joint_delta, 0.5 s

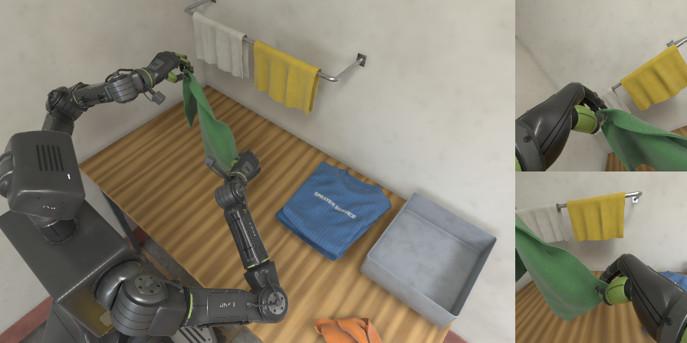R joints 51 33 -48 119 25 -61 87, 539 -16 1082, 33 70 -64, 94 -16 30, 0, tips 14 41 123, 16 58 126, 4 54 125, -13 49 121, -28 52 110. L joints 96 50 -62 119 32 -84 63, 560 207 1289, 70 6 -71, -71 -7 -70, 0, tips 17 -45 121, 21 -60 126, 3 -59 125, -12 -53 121, -27 -55 110. Torso joints 433. Base. Camera 11 -575 1924, 48 43 -76, 67 -75 0

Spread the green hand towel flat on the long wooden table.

R609528467459563447369500t506533482i504477491m501490495r500500500l500500500 L447562489473551626463500t503473485i498523490m501510495r500499500l500500500 B500500500
